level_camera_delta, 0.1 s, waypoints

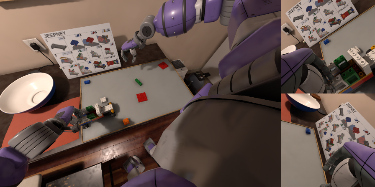R -68 409 466, 0 100 0, -95 0 32, 28, tips 15 25 124, 24 68 125, 6 68 125, -10 40 66. L -305 473 117, 0 100 0, 39 0 -92, 10, tips 15 -34 124, 23 -59 125, 6 -59 125, -10 -42 56. Base. Head -41 61. Camera 586, 0 87 48, 100 0 0

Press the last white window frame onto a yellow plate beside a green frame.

R500501499500502500501t500500500i501499500m501499500r500500500 L501500499500500500490t502484495i499509497m500509496r500500501 B500500500 E501499
